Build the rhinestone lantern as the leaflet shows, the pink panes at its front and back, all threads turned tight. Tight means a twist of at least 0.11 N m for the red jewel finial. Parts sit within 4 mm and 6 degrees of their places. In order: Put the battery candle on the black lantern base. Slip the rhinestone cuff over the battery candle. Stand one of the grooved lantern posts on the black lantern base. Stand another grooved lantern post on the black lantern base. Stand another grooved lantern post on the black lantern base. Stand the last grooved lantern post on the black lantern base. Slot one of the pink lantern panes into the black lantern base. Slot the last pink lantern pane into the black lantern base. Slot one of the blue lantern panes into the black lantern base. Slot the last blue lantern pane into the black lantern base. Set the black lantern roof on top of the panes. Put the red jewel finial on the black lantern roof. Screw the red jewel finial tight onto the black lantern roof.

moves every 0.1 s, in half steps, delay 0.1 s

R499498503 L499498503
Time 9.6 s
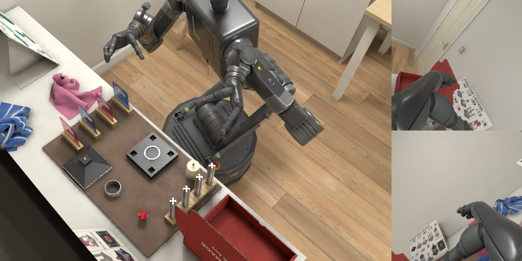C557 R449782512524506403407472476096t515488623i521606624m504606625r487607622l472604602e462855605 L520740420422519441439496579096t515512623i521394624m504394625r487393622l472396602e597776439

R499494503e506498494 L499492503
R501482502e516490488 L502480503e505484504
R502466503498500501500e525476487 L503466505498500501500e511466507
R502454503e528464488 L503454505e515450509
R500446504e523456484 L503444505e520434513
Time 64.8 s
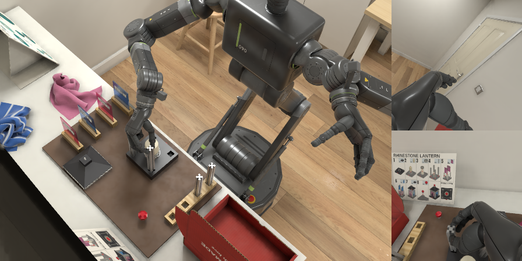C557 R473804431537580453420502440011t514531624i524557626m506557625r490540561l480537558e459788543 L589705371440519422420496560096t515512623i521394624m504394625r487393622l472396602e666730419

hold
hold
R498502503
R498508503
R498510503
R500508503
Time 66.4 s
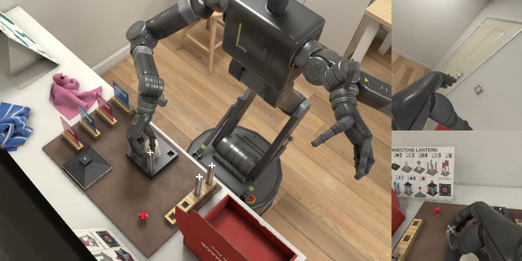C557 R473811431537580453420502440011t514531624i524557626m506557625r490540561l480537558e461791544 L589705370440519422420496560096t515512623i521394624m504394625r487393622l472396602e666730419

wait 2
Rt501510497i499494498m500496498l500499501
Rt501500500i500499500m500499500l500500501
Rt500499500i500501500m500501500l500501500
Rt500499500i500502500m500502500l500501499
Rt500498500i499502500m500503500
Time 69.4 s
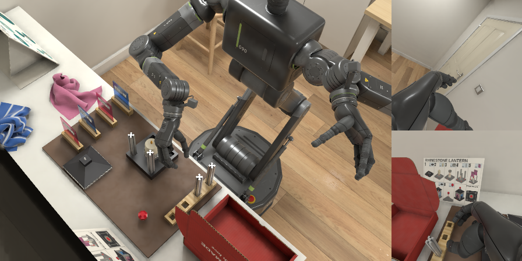C557 R504798415545577456430500428039t515520624i524574625m506574625r490540566l479539560e467789521 L589705370440519422420496560096t515512623i521394624m504394625r487393622l472396602e666729419

R571518465
R547524479
R521520491
R507512500
hold
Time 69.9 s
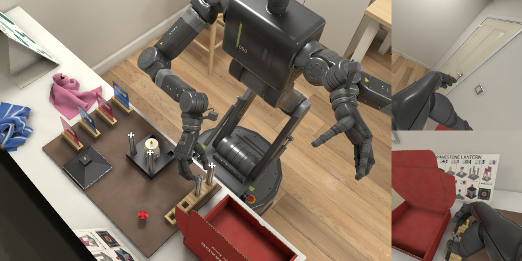C557 R516803409546577456431500428039t515520624i524574625m506574625r490540566l479539560e474793514 L589705370440519422420496560096t515512623i521394624m504394625r487393622l472396602e666729419

hold
hold
R496506502t500503500i500497500m500497500
R495514504t500505500i500495500m500495500
R495524504t500505500i500495500m500495500
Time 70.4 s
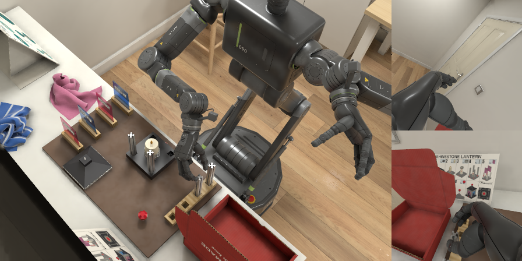C557 R515804410546577456431500428034t515522624i524571625m506571625r490540566l479539560e474794515 L589705370440519422420496560096t515512623i521394624m504394625r487393622l472396602e666729419

R498530503t500504500i500495500m500495500
R498534503t500504500i500495500m500495500
R499528502t500504500i500495500m500495500
R499520502t500504500i500495500m500495500
R499510502t500504500i500495500m500495500
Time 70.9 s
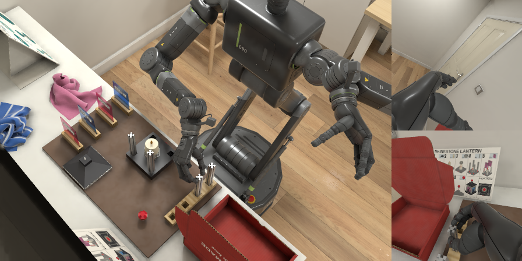C557 R515812410546577456431500428020t515529624i524563625m506563625r490540566l479539560e475797518 L589705371440519422420496560096t515512623i521394624m504394625r487393622l472396602e666729419

Rt500504500i500495500m500495500
Rt499505500i500494500m500495500
Rt500504499i499498499m500498499
Rt501513496i498495498m500495497r500500498l500501498
Rt502522492i498491496m500492495r500500497l501500497
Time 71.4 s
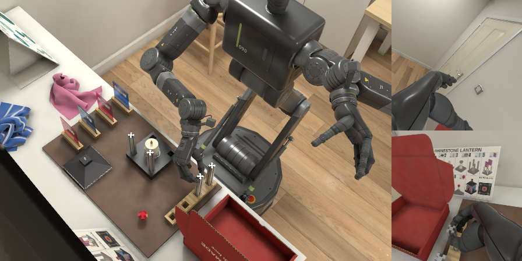C557 R515812410546577456431500428014t515531625i523560626m506560625r490540565l479539559e475797518 L589705371440519422420496560096t515512623i521394624m504394625r487393622l472396602e666729419

Rt502523491i498489496m500490495l501500497
Rt502522492i498488496m499489495r500500497l501500497
Ri498487495r500500497
Rl500500498
Rr500500497l500500498
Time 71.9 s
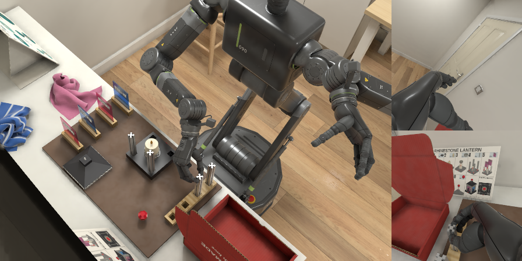C557 R515812410545577456431500428011t515533624i524559625m506559625r491540560l479539554e475797518 L589705370440519422420496560096t515512623i521394624m504394625r487393622l472396602e666729419

Rl501499502
hold
hold
Rl501499502
hold
Rl502499502
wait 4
R499484502
R499466502e491482489
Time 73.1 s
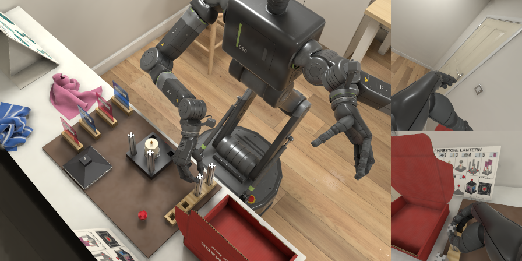C557 R515812410546577456431500428011t515533624i524559625m506559625r491540559l481537558e475797518 L589705370440519422420496560096t515512623i521394624m504394625r487393622l472396602e666729419

R499446502e487474484
R497436505e486470482
R488420516e478466489
R478412531e470462501
R464418551e461464521
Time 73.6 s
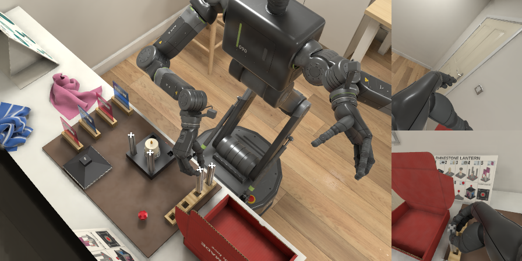C557 R514796412546577456431499428011t515533624i524559625m505559625r491540559l481537558e470789515 L589705370440519422420496560096t515512623i521394624m504394625r487393622l472396602e666729419

R451428566
R443444577
R439458582
R436470587
R435480589e461482600
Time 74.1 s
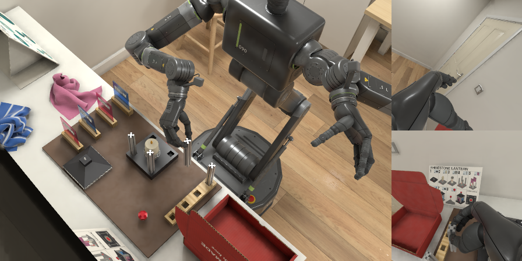C557 R500781430545577456431499428011t514533624i524559625m505559625r491540559l481537558e459783531 L589705371440519422421496561096t515512623i521394624m504394625r487393622l472396602e666730419

R435490589
R435498589
R433510587500500500500
R435524584
R441544576
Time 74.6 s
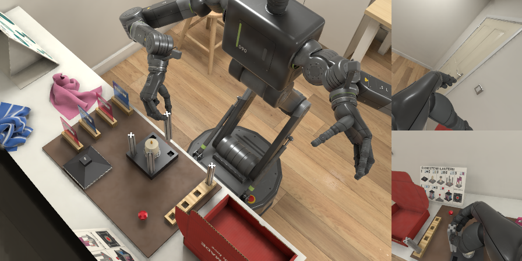C557 R484781452545577455431499428011t514533624i524559625m505559625r491540559l481537558e454780562 L589705371440519422421496561096t515512623i521394624m504394625r487393622l472396602e666730419

R449564565
R463580545
R473586528
R485574511e516506533
R493552503
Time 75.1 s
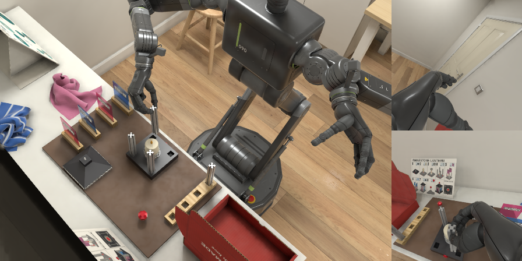C557 R473799465545577456431499428011t514533624i524559625m505559625r491540559l481537558e460779581 L589705371440519422421496561096t515512623i521394624m504394625r487393622l472396602e666730419

R497526500
R499510502500502500500
hold
R498498499
hold
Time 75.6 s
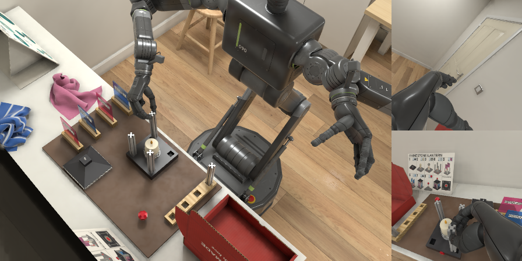C557 R473804465545577455430499428011t514533624i524559625m505559625r491540559l481537558e460780582 L589705371440519422420496560096t515512623i521394624m504394625r487393622l472396602e666730419

hold
R498498499502504501500
R498498499502508501500
R500498500503514502500
R500500500505516503500
R500500500504516505500
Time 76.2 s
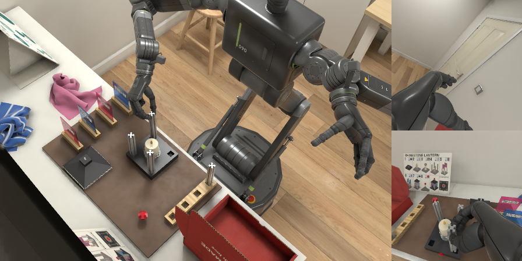C557 R473804465541579454425499434011t514533624i524559625m505559625r491540559l481537558e461782581 L589705371440519422420496560096t515512623i521394624m504394625r487393622l472396602e666730419

R498500499502514504500
R498498499502512501500
R498498499502508501500
hold
hold
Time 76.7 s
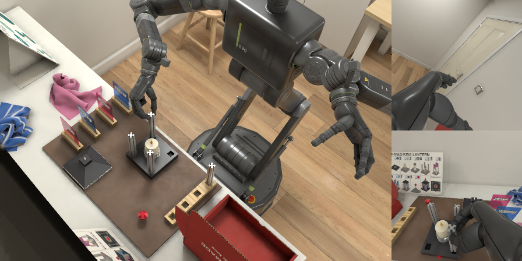C557 R473804465534581451419499442011t514533624i524559625m505559625r491540559l481537558e461785578 L589705371440519422420496560096t515512623i521394624m504394625r487393622l472396602e666730419

hold
R502506501
R503512502
R502512501
R499508502
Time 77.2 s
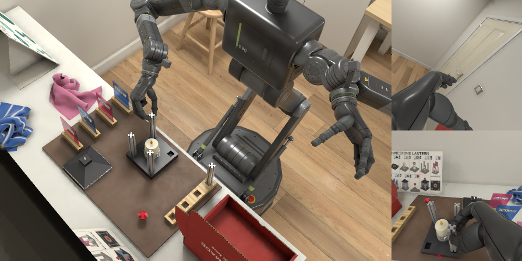C557 R473806465534581451419499441011t514533624i524559625m505559625r491540559l481537558e462785579 L589705371440519422420496560096t515512623i521394624m504394625r487393622l472396602e666730419

R497508500
R497510500
R498514499
R497516500501500498500
R497518500
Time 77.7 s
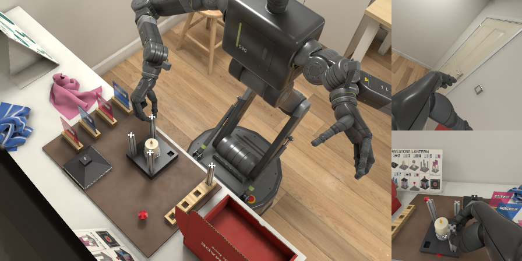C557 R473809465534581452419499441011t514533624i524559625m505559625r491540559l481537558e463786579 L589705371440519422420496560096t515512623i521394624m504394625r487393622l472396602e666730419

R497516500
R498512499
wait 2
R499502502t502516495i498491497m500492497l500499501
Rt501505499i499497499m500497499
Rt500499500i500501500m500501500l500501500
